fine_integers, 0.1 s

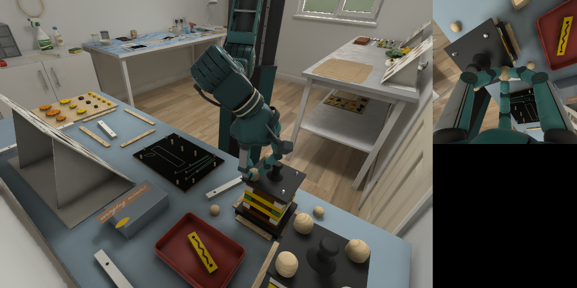R 505 84 159, -4 12 -99, 15 -98 -12, 17, tips 0 -16 153, 14 8 152, -15 9 152. Base. Camera 900 75 501, -80 -16 -58, -23 97 3
50530,8377,15886,-30146,-2276,403,1670,0,-1638,15302,1382,798,15211,-1525,880,15238,0,0,0

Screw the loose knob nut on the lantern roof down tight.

50528,8368,15280,-30178,3043,727,1449,0,-1621,15197,1382,798,15311,-1225,680,15339,16,-4,3
